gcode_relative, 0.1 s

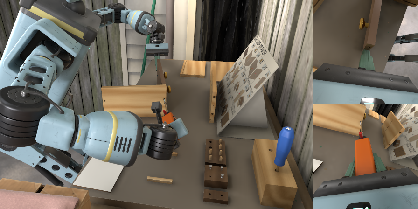R 442 -369 89, 29 87 -41, 85 -4 52, 42. L 463 165 102, -3 -60 -80, -100 5 0, 0. Base. Camera 312 -1072 551, 10 88 -46, 99 -12 0

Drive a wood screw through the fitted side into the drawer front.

T1 G91 G1 X0.2 Y1.4 Z0.6 A0.0 B0.0 C0.0 S31.9
